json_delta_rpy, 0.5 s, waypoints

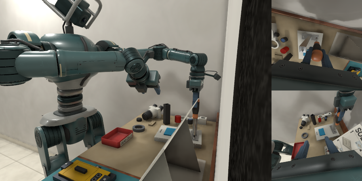R 438 89 294, -19 79 -59, 97 24 1, 54. L 551 312 206, -1 0 -100, 16 -99 0, 29. Base. Camera 793 -459 418, -61 77 -18, 79 62 -2

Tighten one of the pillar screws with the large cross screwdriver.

{"right": {"position": {"x": 0.2, "y": 0.0, "z": -0.1}}, "left": {"position": {"x": -0.5, "y": 0.4, "z": -1.1}, "rotation": {"roll": 0.3, "pitch": -0.5, "yaw": -60.3}, "grip": 0.01}, "base": {"forward": -0.1, "left": -0.1, "turn_left": 0.0}}
